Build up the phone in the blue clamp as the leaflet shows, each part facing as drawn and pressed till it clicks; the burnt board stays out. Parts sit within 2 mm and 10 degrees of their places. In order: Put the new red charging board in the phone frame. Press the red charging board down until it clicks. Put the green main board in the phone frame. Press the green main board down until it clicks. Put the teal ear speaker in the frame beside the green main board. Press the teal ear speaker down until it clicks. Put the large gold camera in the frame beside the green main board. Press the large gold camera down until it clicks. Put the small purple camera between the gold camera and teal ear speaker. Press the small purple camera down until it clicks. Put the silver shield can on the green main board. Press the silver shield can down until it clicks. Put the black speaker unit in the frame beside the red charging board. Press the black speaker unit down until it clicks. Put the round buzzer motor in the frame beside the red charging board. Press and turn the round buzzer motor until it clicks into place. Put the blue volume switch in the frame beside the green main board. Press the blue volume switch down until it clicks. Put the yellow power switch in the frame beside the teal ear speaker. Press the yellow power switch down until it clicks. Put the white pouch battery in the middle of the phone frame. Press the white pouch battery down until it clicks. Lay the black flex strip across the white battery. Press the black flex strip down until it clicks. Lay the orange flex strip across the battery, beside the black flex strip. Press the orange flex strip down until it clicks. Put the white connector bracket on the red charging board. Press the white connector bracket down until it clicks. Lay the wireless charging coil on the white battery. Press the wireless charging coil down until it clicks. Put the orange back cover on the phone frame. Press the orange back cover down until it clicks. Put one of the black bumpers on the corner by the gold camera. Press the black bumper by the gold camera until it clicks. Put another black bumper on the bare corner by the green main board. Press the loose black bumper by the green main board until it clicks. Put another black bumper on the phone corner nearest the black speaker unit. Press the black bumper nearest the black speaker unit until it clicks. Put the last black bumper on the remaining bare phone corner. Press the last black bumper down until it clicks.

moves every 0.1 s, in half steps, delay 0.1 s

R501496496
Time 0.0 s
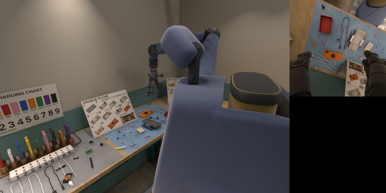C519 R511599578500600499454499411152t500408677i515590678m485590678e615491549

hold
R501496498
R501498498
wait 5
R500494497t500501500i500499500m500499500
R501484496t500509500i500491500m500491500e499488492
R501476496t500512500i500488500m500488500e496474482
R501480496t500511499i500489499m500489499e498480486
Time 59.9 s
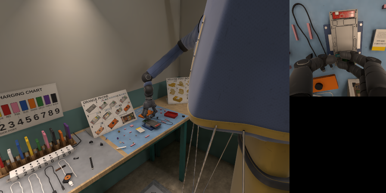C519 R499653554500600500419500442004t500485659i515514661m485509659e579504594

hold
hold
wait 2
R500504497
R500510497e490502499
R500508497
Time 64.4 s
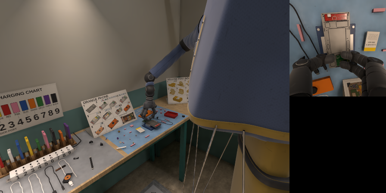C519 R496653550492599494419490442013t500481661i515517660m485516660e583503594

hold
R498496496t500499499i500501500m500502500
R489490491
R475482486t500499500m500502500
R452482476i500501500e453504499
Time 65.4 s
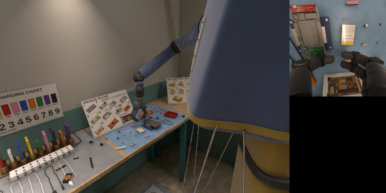C519 R471649538494600496418493443015t500480659i515518660m485518660e556508591

R393490449504502495500
R398492450505502494500
R393492449505502494500
R398496450504502495500
R415512457503502497500e406520452
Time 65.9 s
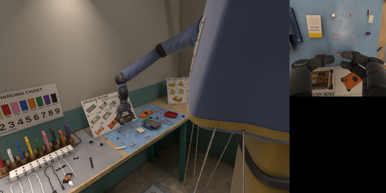C519 R443648526499600499417499444015t500481659i515518660m485518660e525513580

R439528470e429522459
R466534484503500500500e458524472
R491530492e483520485
R503516497
hold
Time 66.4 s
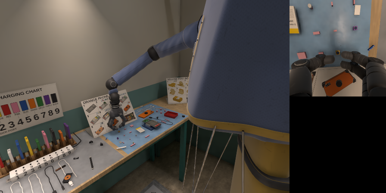C519 R435656522501600500417500445015t500480659i515518660m485518660e515517573

R501498498
hold
hold
hold
hold
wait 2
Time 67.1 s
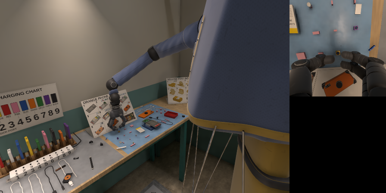C519 R435656522500600500417500444015t500481659i515518660m485518660e515517573

R500498497
R500504497
R501508498500502500500
R503510497
R503508497
R503508497
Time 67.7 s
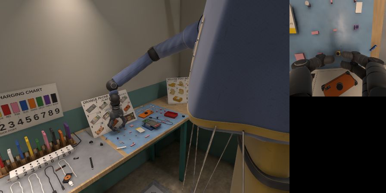C519 R435658522500600500416500445015t500481659i515518660m485518660e514518573

R501508498
R501508498
R501508498
R501504498
hold
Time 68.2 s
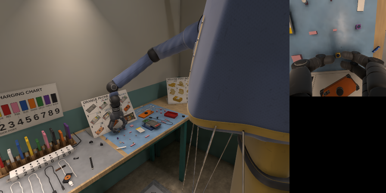C519 R435661522500600500416500445015t500480659i515518660m485518660e514520572

hold
Rt500504500i500496500m500497500
Rt500505500i500495500m500495500
Rt500505500i500495500m500495500
Rt500504500i500495500m500495500
Rt500499500i500499500m500495500
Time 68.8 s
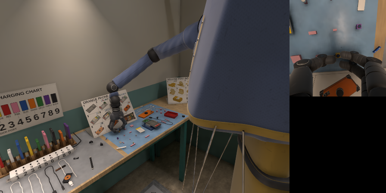C519 R435661522500600500416500445007t500485659i515514661m485514660e514520572

Rm500495500
Rm500495500
Rt500502499i500497499m500500499
Rt500505498i500496498m500500499
Rm500500499
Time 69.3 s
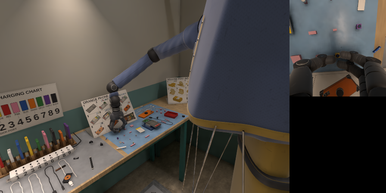C519 R435661522500600500416500445004t500485659i515514661m485509659e514520572

Ri500495498
hold
hold
R501480498
R506460500
R523444510
